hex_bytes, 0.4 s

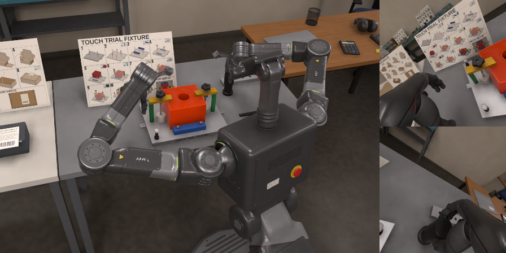R 222 986 1459, 0 100 0, -4 0 100, 39, tips 15 19 124, 23 73 125, 5 73 125, -10 40 60, -21 40 55. L -160 870 1085, 2 100 1, 55 0 -84, 69, tips 15 -4 124, 24 -89 125, 6 -89 125, -10 -40 66, -21 -39 59. Base. Camera 1084, 2 67 74, 100 -4 0

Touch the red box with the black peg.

8367D74D78D3A407E6BF180080080080080080080080080080680C7D87F87FE7ED9E97846CA6BFCB16B34B9800800800800800800800800800800800800800800800800800800
